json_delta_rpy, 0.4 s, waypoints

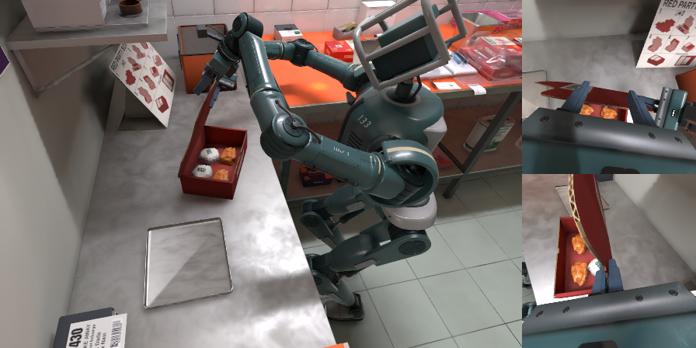R 592 -106 995, 24 73 -64, 95 -3 32, 3. L 579 -5 1127, 63 -4 -78, -7 -100 0, 67. Base. Camera 339 788 1588, 5 -70 -71, -99 -11 3

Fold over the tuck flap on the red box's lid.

{"right": {"position": {"x": -2.7, "y": -0.2, "z": -0.7}, "rotation": {"roll": 0.2, "pitch": -0.5, "yaw": 0.5}, "grip": 0.00}, "left": {"position": {"x": 7.5, "y": -0.4, "z": -21.2}, "rotation": {"roll": 0.0, "pitch": -0.1, "yaw": 0.0}, "grip": 0.56}, "base": {"forward": -0.5, "left": 0.0, "turn_left": 0.0}}
